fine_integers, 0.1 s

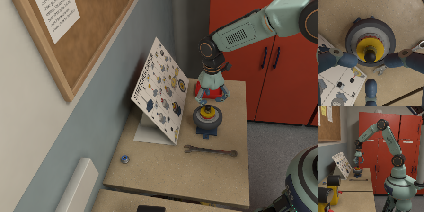R 297 -361 168, 1 -1 -100, 0 100 -1, 42, tips 0 -29 133, 25 14 133, -25 14 133. Base. Camera 522 332 886, -2 -70 -71, -98 14 -11
29655,-36104,16796,-14,31359,-80,4185,0,-2938,13268,2493,1422,13254,-2488,1428,13251,0,0,0

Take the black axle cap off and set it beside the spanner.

30001,-35999,15196,-14,31358,-87,4267,0,-2930,13268,2580,1466,13246,-2573,1443,13245,-9,-12,0
